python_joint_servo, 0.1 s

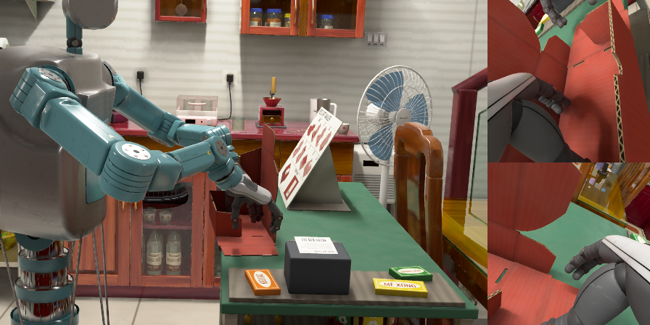R joints 69 38 -77 108 35 -64 80, 538 -83 58, 0 31 -95, 100 0 0, 72, tips 15 3 125, 21 90 125, 5 90 125. L joints 52 45 -60 112 45 -58 13, 499 143 24, 10 4 -99, -70 71 -4, 90, tips 15 6 124, 21 -99 126, 4 -99 125. Torso joints 266. Base. Camera 565 -1669 510, -4 98 -19, 100 4 4
right.servo_j([1.212, 0.664, -1.344, 1.890, 0.616, -1.115, 1.404])
right.gripper.move(0.072)
right.move_thumb(0.015, 0.003, 0.125)
right.move_index(0.021, 0.090, 0.125)
right.move_middle(0.005, 0.090, 0.125)
left.servo_j([0.907, 0.794, -1.049, 1.957, 0.780, -1.007, 0.224])
left.gripper.move(0.090)
left.move_thumb(0.015, 0.006, 0.124)
left.move_index(0.021, -0.099, 0.126)
left.move_middle(0.004, -0.099, 0.125)
torso.move(0.266)
base.move(0.000, 0.000, 0.000)

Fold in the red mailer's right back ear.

right.servo_j([1.212, 0.663, -1.344, 1.888, 0.616, -1.114, 1.403])
right.move_thumb(0.016, 0.003, 0.125)
left.servo_j([0.883, 0.787, -1.056, 1.933, 0.757, -0.974, 0.219])
